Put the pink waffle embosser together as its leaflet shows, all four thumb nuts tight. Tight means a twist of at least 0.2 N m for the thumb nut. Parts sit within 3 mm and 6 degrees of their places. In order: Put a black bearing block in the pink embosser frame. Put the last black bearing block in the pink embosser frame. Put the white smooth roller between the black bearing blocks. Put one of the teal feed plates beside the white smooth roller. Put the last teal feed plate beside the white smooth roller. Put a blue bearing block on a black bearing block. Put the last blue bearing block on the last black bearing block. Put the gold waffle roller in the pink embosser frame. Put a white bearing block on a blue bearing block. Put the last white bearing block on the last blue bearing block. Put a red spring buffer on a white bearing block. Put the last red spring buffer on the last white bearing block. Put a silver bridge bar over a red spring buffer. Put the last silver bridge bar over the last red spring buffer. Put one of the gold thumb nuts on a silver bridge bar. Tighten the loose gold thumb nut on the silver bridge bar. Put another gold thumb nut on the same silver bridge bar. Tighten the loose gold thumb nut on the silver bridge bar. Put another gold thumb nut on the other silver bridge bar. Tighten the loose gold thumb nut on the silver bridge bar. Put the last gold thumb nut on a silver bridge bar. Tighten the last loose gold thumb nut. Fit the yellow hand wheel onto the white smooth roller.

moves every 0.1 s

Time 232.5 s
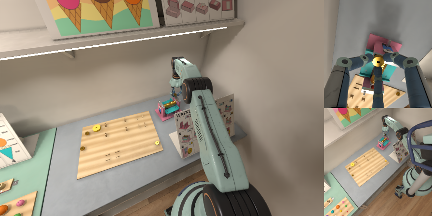C546 R523652433500600500531500405024t500480646i518510646m483510645e532577348

R500499500500469500500
R500501499500456500500
R500501500500450500500
R500500500500450500500
R500501500500450500500
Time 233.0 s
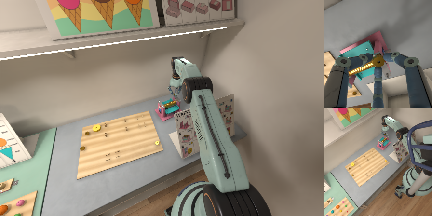C546 R523652433500600500593500463027t500478646i519511646m482511645e532576348

R500501500500451500500
R500500500500451500500
R500500500499450500500
R500500500499449500500
R500501500500449500500t500499500i500501500m499500500
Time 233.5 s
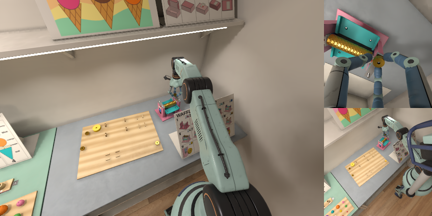C546 R523652433500600500584500554027t500478646i519511646m481511645e532577348

R500500500500450500500
R500500500500450500500
R500501500500450500500
R501500500500449500500
R500500500499450500500
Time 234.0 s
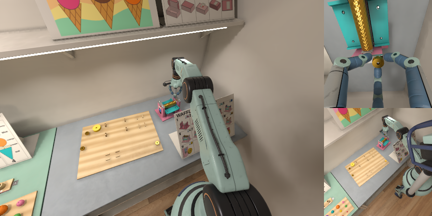C546 R523652433500600500505500600029t500477646i519511646m481511645e532576347

R500500500499451500500
R500501500500450500500t500499501i501500501m499501501
R500501500500450500500
R500500500500450500500t500498501i502501501
R500500500500454500500m499501500
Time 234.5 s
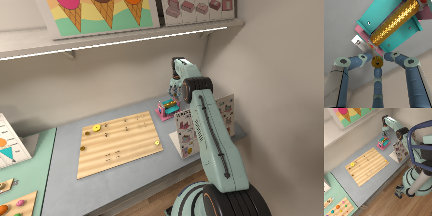C546 R523652433500600500422500563031t500476647i521512647m480512646e532577348

R500500500500471500500t500499500m499501500
hold
hold
hold
Rt500505500i495497500m503498500
hold
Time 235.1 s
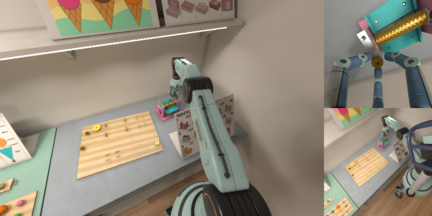C546 R523652433500600500413500549029t500478647i520511647m480512646e532577348

Rt500505500
Rt500505500i495497500m503498501
Rt500500499m503498501
Rt500499500m504498500
R500501500500510500500t500507497i493496496m506496496
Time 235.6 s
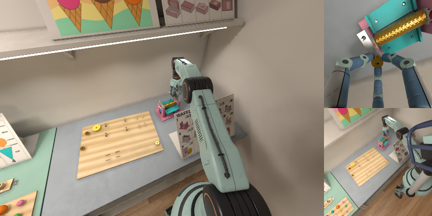C546 R523652433500600500414500551023t500479647i516508647m483510647e532576348

R500501500500530500500t500516493i483490489m516490490
R500500500500543500500t500521490i478488485m521487486
R500500500500548500500t500516493i482490489m518488490
R500499500500548500500t500517492i480489488m519487488
R500499500500548500500t500518491i478488486m521485486
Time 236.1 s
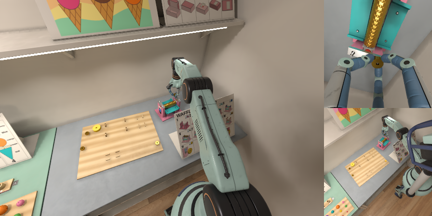C546 R523652433500600500469500595020t500482646i514508646m484511646e532577348

R500500500500548500500t500519491m522485486
R500499499500548500500t500518491m521485486
R500499499500548500500
R501499499500548500500t500517492i479487487m520485487
R501499499500548500500
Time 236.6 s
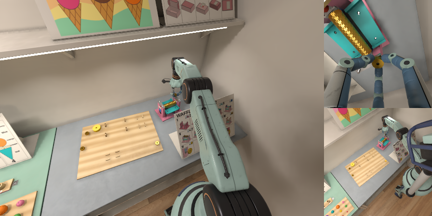C546 R523652433500600500563500578019t500483646i515508646m484511646e532577348

R500499499500548500500
R500500499500548500500t500515492i479489487m518485488
R500500499500547500500t500515493i480490488m517485489
R500499498500543500500t500514493m516484489
R500499498500536500500
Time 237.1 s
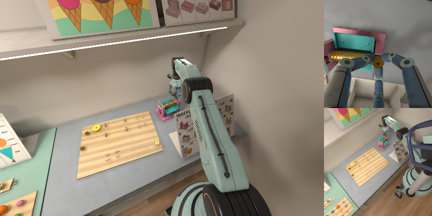C546 R523652433500600500600500504020t500483646i517507647m485511646e532577348

R499500499500527500500i479492488m514484489
R499500499500519500500i478494488m513485490
R499499499500514500500
R499499499500510500500i476496488m513483490
R499499499500506500500
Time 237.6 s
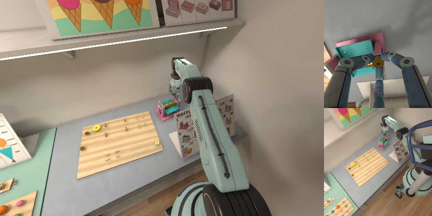C546 R523653433500600500597500475020t500483646i517505646m486512646e532577348

Ri475497488m513481490
hold
hold
R499500499500503500500i475498488m512480489
R499500498500506500500
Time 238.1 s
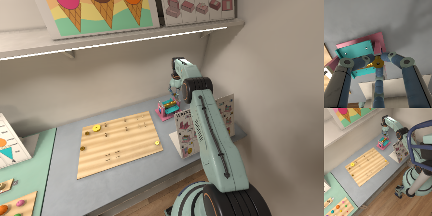C546 R523653433500600500596500470020t500483646i516506646m486512646e532577348

R499499498500507500500
R499500499500507500500
R499500499500507500500t501514493i474499487m512480489
R499499499500506500500
R499499499499504500500
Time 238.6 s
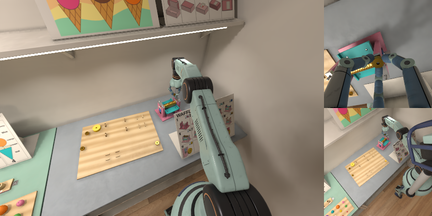C546 R524652433500600501592500460020t500483646i515509646m485511646e532577348

hold
Rt501515493i476494487m512480489
hold
Rt501512495i483493491m513488492
Rt500504499i493498498m504495498
R498498498t500499500i501501500m499501500
R499498499t500497500i502502500m497501500
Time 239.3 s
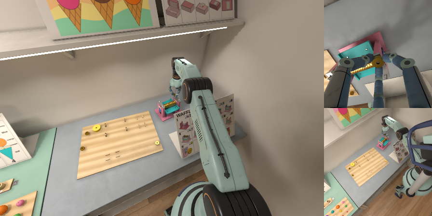C546 R523652433500600500591500459022t500481647i516510647m485511646e532577348

R499498499t500495499i503503499m495502500
Rt500492500i506504499m492503500
Ri507504499m494502500
Ri505502499
Rt500499500i502500500
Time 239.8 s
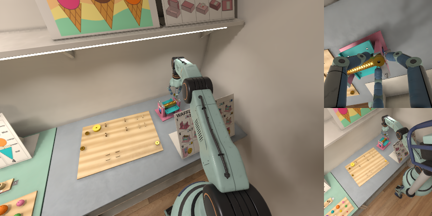C546 R523652433500600500591500459038t500473647i524515646m477514646e532577348

R500498500
R499485499500499500500
R497473497500496500500
R489470487500485500500
R480477477500473500500
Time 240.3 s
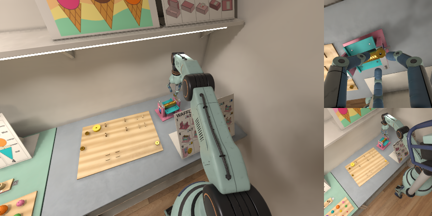C546 R522644432500600500593500464039t500473647i524514646m476514646e531569345

R475486470500465500500
R474495467500463500500
R476499467500463500500
R478499466499463500500
R481499465499463500500
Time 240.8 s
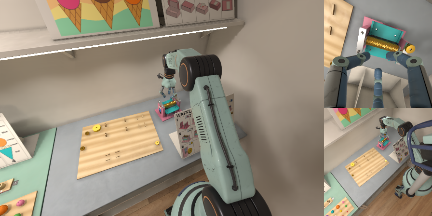C546 R508639413500600500594500535039t500473647i524514646m476514646e525548333

R483500464499463500500
R485500463499463500500
R487500462499463500500
R489499462500463500500
R490500460499462500500
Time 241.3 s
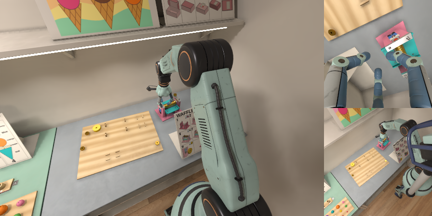C546 R500639392500600501548499588039t500473647i524514646m476514646e522534320

R491503460499463500500
R491507460499463500500
R492510460499463500500
R491514460499463500500
R491520460499463500500
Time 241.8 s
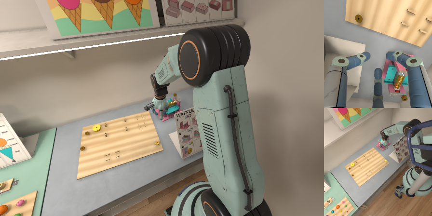C546 R495644370500600501480499598039t500473647i524514646m476514646e520526309

R492526460499463500500
R492532461499464500500
R492537462500465500500
R493538468500471500500
R495535477499479500500
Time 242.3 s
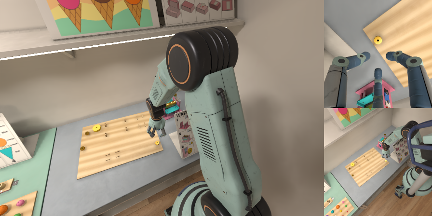C546 R491662350500600500424500566039t500473647i524514646m476514646e514527309

R497529487499488501500
R499520495500496501500
R500510499500499500500
hold
hold
